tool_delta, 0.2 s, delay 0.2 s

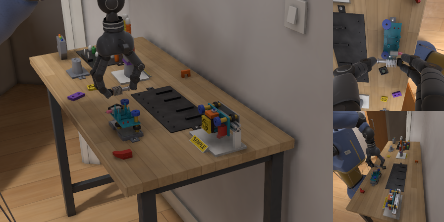R -174 635 1541, 0 100 1, -91 0 -42, 64, tips 0 -44 176, 15 42 178, -15 43 178. Base. Camera 759, -2 42 91, 100 5 0

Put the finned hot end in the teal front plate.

R549507519500501502485t500508498i500493499m500493499 B500500500
